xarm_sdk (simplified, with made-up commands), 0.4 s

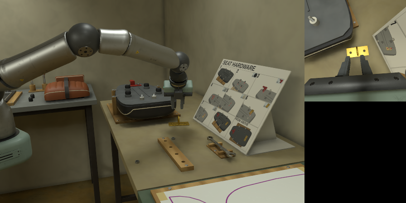R 660 -306 94, 36 34 -87, 66 -75 -2, 26. Base. Camera -273 -1050 418, 70 67 -25, 68 -73 -4
arm.set_servo_cartesian([659.8, -305.8, 94.3, -178.6, -29.7, 40.3])
arm.set_gripper_position(198)
base.move(0.0, 0.0, 0.0)

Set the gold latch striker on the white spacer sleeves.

arm.set_servo_cartesian([670.6, -305.7, 70.5, -179.9, -31.2, 43.7])
base.move(0.1, -0.1, 0.0)
